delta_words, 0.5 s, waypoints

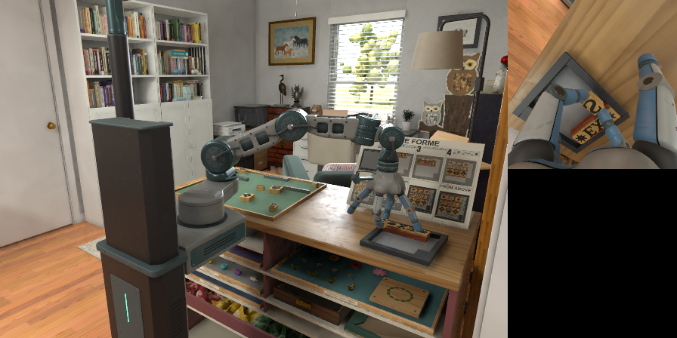R 397 438 1018, -1 100 0, 64 0 77, 30, tips 0 -24 157, 105 0 152, 0 25 158, -105 0 152. Base. Camera 500, 0 26 97, 100 1 0

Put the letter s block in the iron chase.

R right 4 down 8 near 4 tipaway 0 close 15t500504498i500500499m500492497r500500500
